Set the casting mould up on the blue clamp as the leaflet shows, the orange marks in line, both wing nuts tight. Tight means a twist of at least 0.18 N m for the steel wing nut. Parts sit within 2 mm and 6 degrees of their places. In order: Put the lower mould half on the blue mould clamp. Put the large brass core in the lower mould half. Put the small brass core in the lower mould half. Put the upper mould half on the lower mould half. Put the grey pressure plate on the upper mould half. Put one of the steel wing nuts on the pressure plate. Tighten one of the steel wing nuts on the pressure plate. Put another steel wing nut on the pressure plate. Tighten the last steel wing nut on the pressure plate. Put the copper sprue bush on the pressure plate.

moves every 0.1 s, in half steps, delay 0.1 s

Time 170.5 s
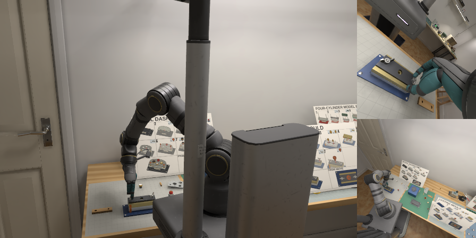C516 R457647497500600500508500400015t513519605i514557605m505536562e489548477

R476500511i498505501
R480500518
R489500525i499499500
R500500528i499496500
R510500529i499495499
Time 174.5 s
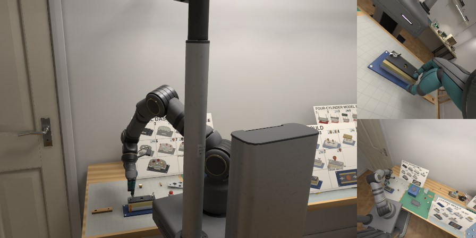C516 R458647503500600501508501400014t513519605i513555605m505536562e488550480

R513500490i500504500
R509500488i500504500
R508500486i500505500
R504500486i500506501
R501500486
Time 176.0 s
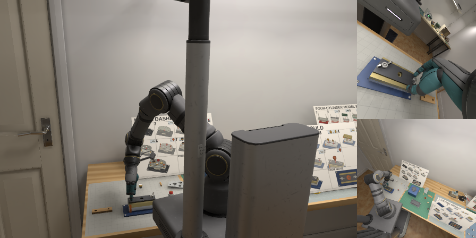C516 R458647497500600501488501401017t513519605i513560606m505536562e490546477

R498498501498544501500
R497498502498544501500
R497498502501544502500
R497498502501544502500
R497498502501544502500i497503500
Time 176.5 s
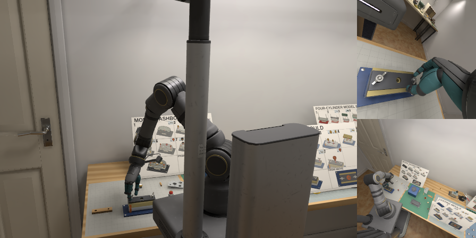C516 R459647496500600500456500410017t513519605i513560605m505536562e494543477

R496498505501544502500i497504500
R496498505500544500500
R495498507500546500500
R495498507501546502500
R494498510501546502500i496504501
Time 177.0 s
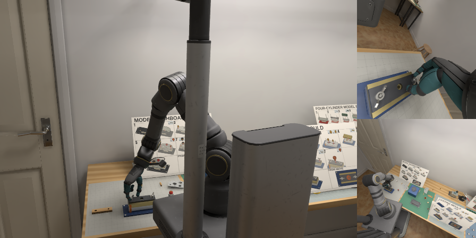C516 R459647495501600500429500430016t513519605i514559605m505536562e498539475

R494498510501546502500
R495498512500546500500
R495498512503546501500i496505500
R494498515503546501500
R495498516501542502500i495505499
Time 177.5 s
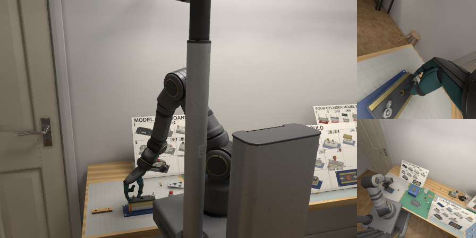C516 R459647494500600500410500457016t513519605i514559606m505536562e503535473

R495498516501528502500
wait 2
Ri494506500
hold
Ri493507500
hold
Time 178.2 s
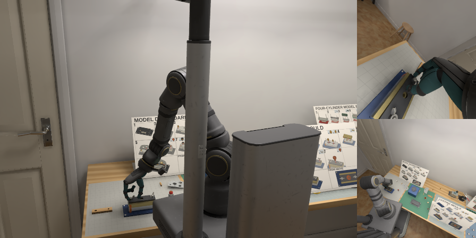C516 R459647494500600500405500470016t513519605i514559605m505536562e505534471

R496498521502510499500i493506499
R496498521502524499500i493506499
R496498521501530502500
R496498521501524502500
Ri493507500
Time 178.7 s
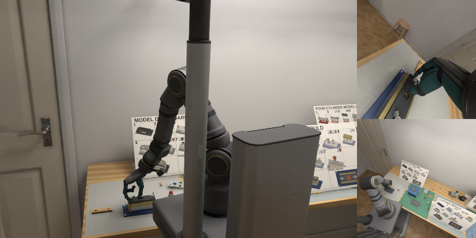C516 R459647494500600500402500479016t513519605i513559605m505536562e506533471

hold
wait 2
R497496515t500496500i493512499
R498494508t500493500i492516498
R497480504t500493500i492518498
R495464503i492518498
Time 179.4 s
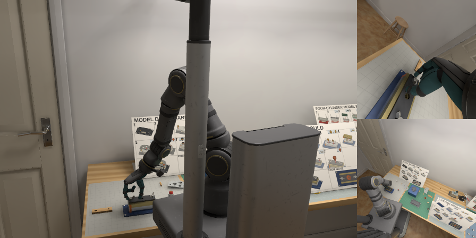C516 R460647493501600500402501482022t513515605i512562605m505536562e506532470

R494444506i493516498
R501432502500504500500i499500500
R506406503500508500500i502491501
R513386511500514500500i503490501
R539388533500522500500i503493501
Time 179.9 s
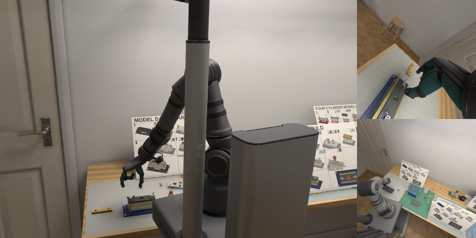C516 R459631494500600501401500486030t513511605i511572605m505536562e519527465

R568408560500526500500i501497500
R594444580500528500500
R608476593499530498500
R614494596499534498500
R615500598499536498500
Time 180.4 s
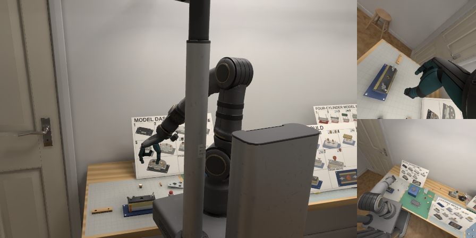C516 R477616509499600501400499507028t513511605i512567605m505536562e540525457

R615500598500536500500
R616502600499538498500
R616502600499540498500
R618502599499542498500
R621502592502542499500
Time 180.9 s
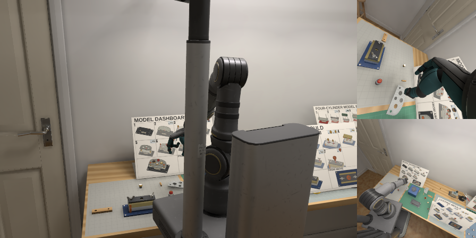C516 R503616531499600500407499536028t513511605i512567605m505536562e538525460

R627502582502542499500
R635502568502542499500e467510551
R641502554501542497500
R643500541501542497500
R647500532500542500500
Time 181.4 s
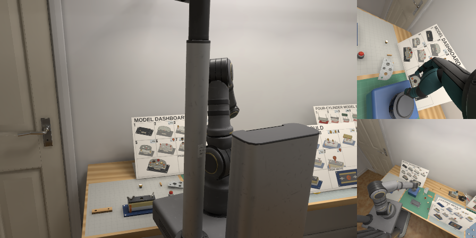C516 R533616547500600500424500565028t513511605i512567605m505536562e530526471

R647500529500540500500
R647502529500538500500
R646502528501536497500
R645508526501536497500
R634530526502534499500
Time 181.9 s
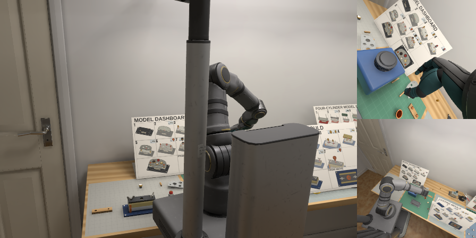C516 R567616554499600500447500585028t513511605i512567605m505536562e530532487

R616562522502532499500
R578598516502528499500
R542620509500526500500
R514620504499522498500
R501608502501516497500
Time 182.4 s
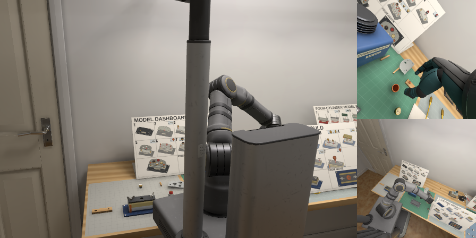C516 R587634557499600500469500595028t513511605i512567605m505536562e539545503

R497582499501510497500
R497558499502506499500
R498532501
hold
hold
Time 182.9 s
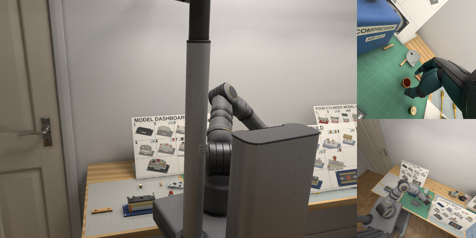C516 R587650558500600501475499597028t513511605i512567605m505536562e542553509

hold
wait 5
R497500499
hold
hold
hold
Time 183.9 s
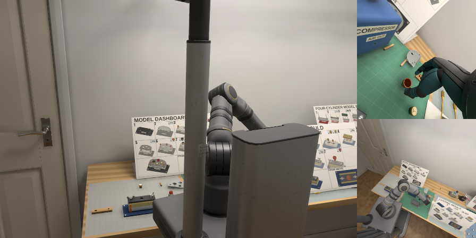C516 R587650557500600501475499597028t513511605i512567605m505536562e542553509

R498514501
R498526501497500499500
R498532501
R499528503
R501518502
hold
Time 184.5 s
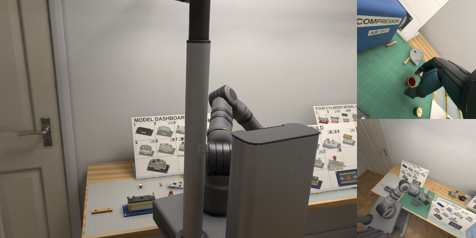C516 R586655558500600500475500597028t513511605i512567605m505536562e542556511

hold
hold
Rt500502500i500497500
Rt500504500i500495500
Rt500504500
Rt500504500i500495500
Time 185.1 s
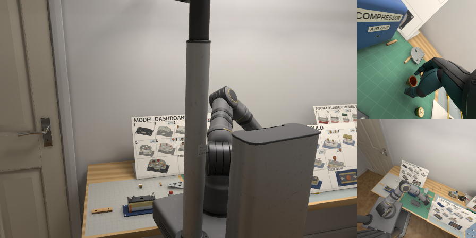C516 R587656558500600500475500597024t513514605i512564605m505536562e543556511

Rt500504500i500495500
Rt500504500
Rt500505500i500495500
Rt500505500i500495500
Rt500505500i500495500
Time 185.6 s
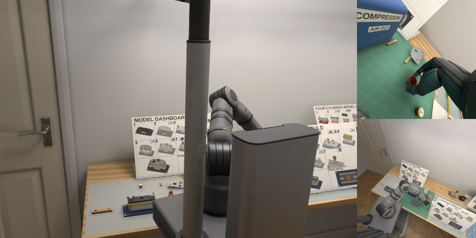C516 R587656558500600500475500597015t513519605i513558605m505536562e543556511

Rt499505500i500495500
Rt500503499i501498499
Rt500506498i501494498m500500499
Rt501510497i501490497m501500497
Rt501511497i501489497
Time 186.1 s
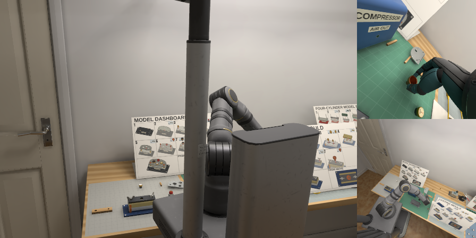C516 R587656558500600500475500597012t513522604i513556605m505536562e543556511

Rm500500497
Rm500500497
hold
Rm500500497
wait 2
R498474501m500500498
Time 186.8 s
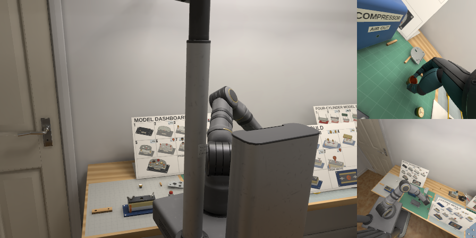C516 R587656558500600500475500597011t513523604i513556605m505536555e543556511

R500444500500498500500
R500406500500490500500e482456471
R500380500500478500500m500501499e482450464
R496362500500466500500e486450459
R487356498500460500500
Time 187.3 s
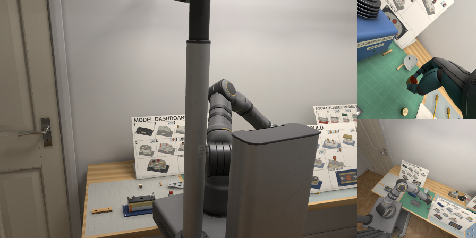C516 R586638558500600500467500594011t513523604i513556605m505537553e540549506

R458370491498454501500
R423394486498450501500
R388434481498446501500
R365468477500442500500
R354490477500438500500
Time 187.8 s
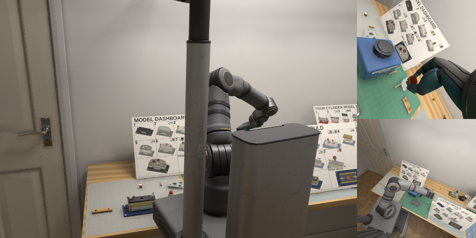C516 R571614555501600500434500575011t513523604i513556605m505537553e535537495

R351498476498436501500
R351500476498434501500
R350500474498432501500
R351500464499430503500
R356500453499428503500
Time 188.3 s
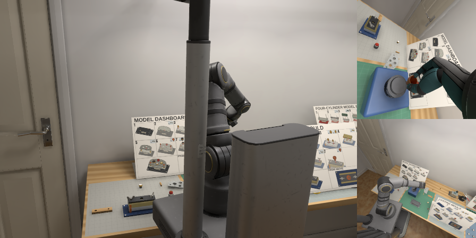C516 R538614549501600501406501533011t513523604i513556605m505537553e528531484

R367500435498430501500
R374500424500430500500
R381500411500432500500
R385500406498432501500
R388498403498434501500
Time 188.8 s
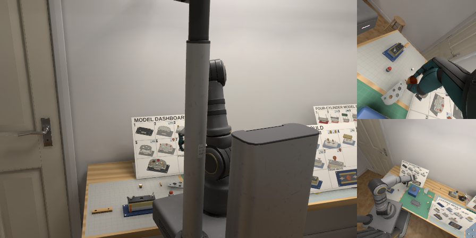C516 R508614532501600501402501478011t513523604i513556605m505537553e526528475

R388498403498436501500
R388500403498438501500
R388502403498440501500
R389512404498444501500
R394528410498448501500
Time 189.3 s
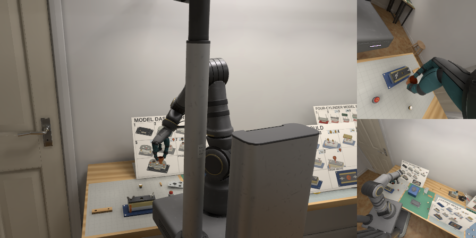C516 R482614510500600501425501434011t513523604i513556605m505537553e525526468

R417566430498454501500
R444598454498458501500
R473610476500466500500
R492602493501474502500
R500578500501484502500e445534529
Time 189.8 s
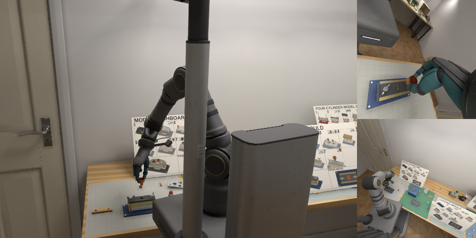C516 R467632497501600500452501412011t513523604i513556605m505537553e510531472

R503556501e461528520
R501530502500496500500
hold
hold
hold
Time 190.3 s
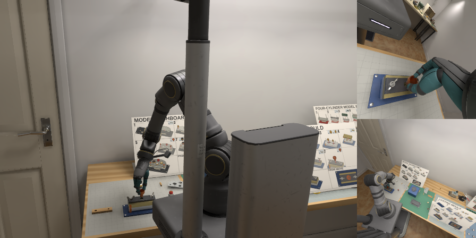C516 R467642497500600500457500410011t513523604i513556605m505537553e502537477

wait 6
R503500501
hold
hold
hold
R501500502
R500504504
R500508504499500503500
R502510503
R503508501
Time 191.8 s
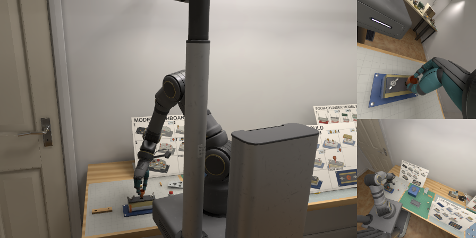C516 R467643497500600500457500410011t513523604i513556605m505537553e502537477

R500506500
R500506500
R501506502
R501506502
R501506502
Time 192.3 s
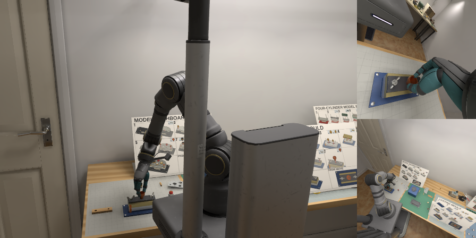C516 R467644497499600500457500410011t513523604i513556605m505537553e501538478

hold
hold
hold
Rt501507498i501492498
Rt500502500i500497500
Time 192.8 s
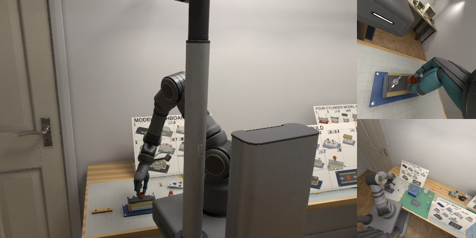C516 R467645497499600500457500410011t513523604i513556605m505537553e500539479

Rt500499500i500501500
Rt500499500i500501500
Rt500498500i500502500
Rt500498500i500502500
Rt500494500i500505500m500500501
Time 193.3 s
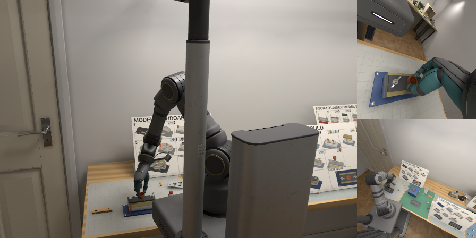C516 R467645497499600500457500410015t513520604i512558605m505537553e500539479

Rt500493500i500506500m500499505
Ri500505500m500500505
Rm500500505
Rm500500505
Ri501501500
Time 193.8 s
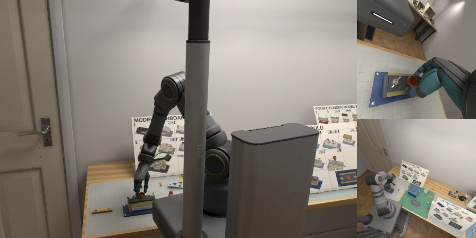C516 R467645497499600500457500410025t513514604i512564605m505537559e500539478

R503496501
R503480501i500501500
R504458503
R508436514
R515424531
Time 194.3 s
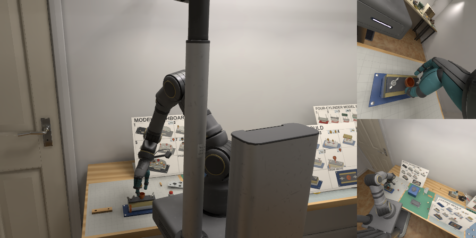C516 R467641497499600500457500410025t513513604i513565605m505536562e502537477

R523430549
R529444559
R528460558
R524474546
R513486527
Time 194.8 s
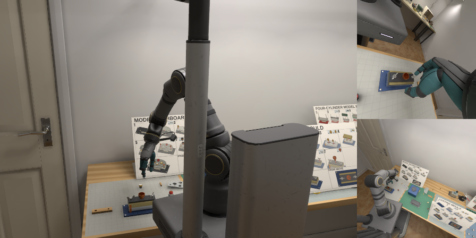C516 R472627508499600500457500410025t513513604i513565605m505536562e508534477

R507494512
R502498503
hold
hold
hold
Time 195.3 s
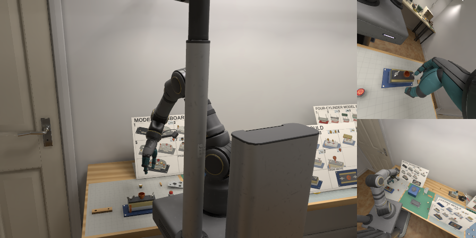C516 R474626511499600500457500410025t513513604i513565605m505536562e508534478

hold
hold
hold
hold
hold
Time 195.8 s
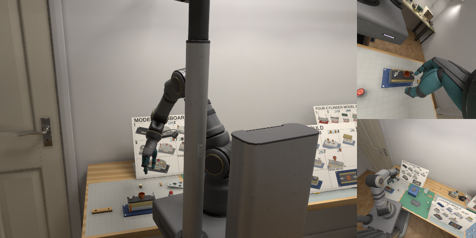C516 R473626511499600500457500410025t513513604i513565605m505536562e508534478

done
